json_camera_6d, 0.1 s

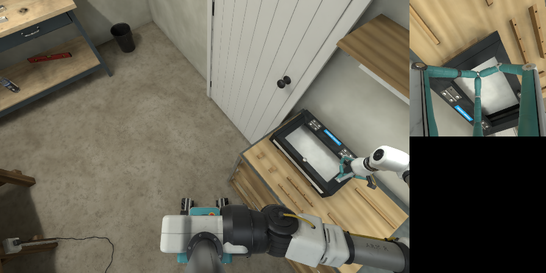R 670 193 993, 0 39 92, -90 -41 17, 6, tips 0 -8 166, 9 5 167, -8 5 167. Base. Camera 1949, -1 -40 -92
{"arm": {"position": [0.670, 0.193, 0.993], "rotation": [-0.442, 0.826, -0.349, -0.897, -0.407, 0.173], "gripper": 0.006, "thumb": [0.000, -0.008, 0.166], "index": [0.009, 0.005, 0.167], "middle": [-0.008, 0.005, 0.167]}, "base": [0.000, 0.000, 0.000]}

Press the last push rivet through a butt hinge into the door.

{"arm": {"position": [0.717, 0.146, 1.014], "rotation": [-0.454, 0.821, -0.345, -0.891, -0.414, 0.186], "gripper": 0.011, "thumb": [0.000, 0.007, 0.157], "index": [-0.014, -0.006, 0.151], "middle": [0.014, -0.007, 0.151]}, "base": [0.000, 0.000, 0.000]}
